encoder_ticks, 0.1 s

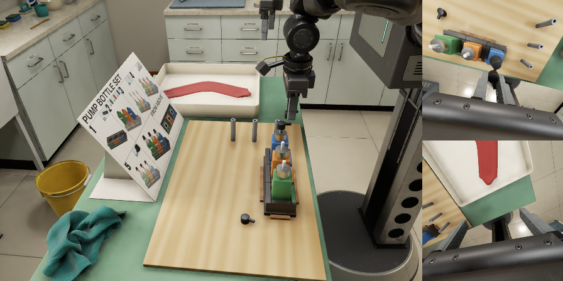R joints 138 26 -126 128 -55 27 -156, 420 -201 274, 0 0 -100, -31 -95 0, 110. L joints 123 38 -118 133 -68 14 -2, 406 255 208, 0 -1 -100, -6 -100 1, 21. Torso joints 744. Camera 577 1007 668, 4 -81 -59, -100 -3 -4
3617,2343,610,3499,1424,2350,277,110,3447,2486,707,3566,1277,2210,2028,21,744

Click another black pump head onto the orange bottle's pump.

3617,2343,609,3498,1423,2350,275,110,3464,2556,669,3518,1243,2218,1718,0,743
